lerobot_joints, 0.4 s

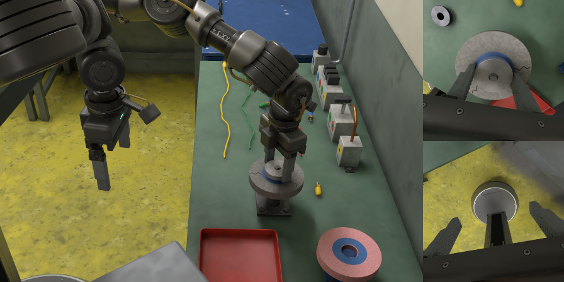R joints 121 9 -107 127 -63 17 -153, 381 -71 253, 0 0 -100, 0 -100 0, 110. L joints 94 -8 -137 34 -63 41 -3, 684 118 120, 0 0 -100, 60 -80 0, 58. Torso joints 808. Camera 657 -711 842, -12 77 -62, 99 16 1
{"right_j1.pos": 120.6, "right_j2.pos": 9.5, "right_j3.pos": -106.8, "right_j4.pos": 127.1, "right_j5.pos": -62.7, "right_j6.pos": 17.3, "right_j7.pos": -152.6, "right_grip.pos": 100, "left_j1.pos": 94.2, "left_j2.pos": -8.1, "left_j3.pos": -136.6, "left_j4.pos": 33.8, "left_j5.pos": -63.0, "left_j6.pos": 40.5, "left_j7.pos": -2.8, "left_grip.pos": 52, "t1.pos": 807.8}

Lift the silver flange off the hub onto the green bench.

{"right_j1.pos": 120.6, "right_j2.pos": 9.3, "right_j3.pos": -106.8, "right_j4.pos": 127.1, "right_j5.pos": -62.7, "right_j6.pos": 17.3, "right_j7.pos": -152.5, "right_grip.pos": 100, "left_j1.pos": 100.6, "left_j2.pos": 6.9, "left_j3.pos": -120.5, "left_j4.pos": 62.5, "left_j5.pos": -68.3, "left_j6.pos": 22.6, "left_j7.pos": 4.1, "left_grip.pos": 47, "t1.pos": 808.0}
